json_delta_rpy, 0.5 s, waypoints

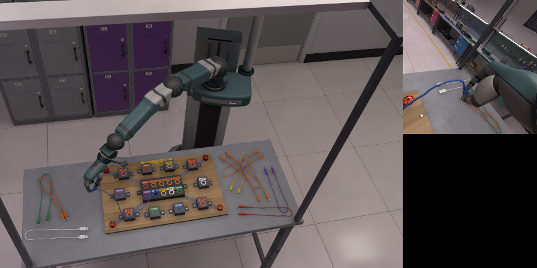R 731 -502 187, 26 -8 -96, 67 -70 24, 5, tips 13 33 124, 16 62 125, 7 44 65. Base. Camera 1733 -135 1846, -64 4 -77, -5 99 10

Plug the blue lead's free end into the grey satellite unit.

{"arm": {"position": {"x": 28.8, "y": 68.5, "z": 0.3}, "rotation": {"roll": 2.0, "pitch": -1.6, "yaw": 2.7}, "grip": 0.00, "thumb": {"thumb_x": 1.6, "thumb_y": 4.9, "thumb_z": -1.0}, "index": {"index_x": 0.1, "index_y": -3.9, "index_z": -1.1}, "middle": {"middle_x": -0.1, "middle_y": 0.1, "middle_z": -0.6}}, "base": {"forward": -0.2, "left": 0.0, "turn_left": 0.0}}
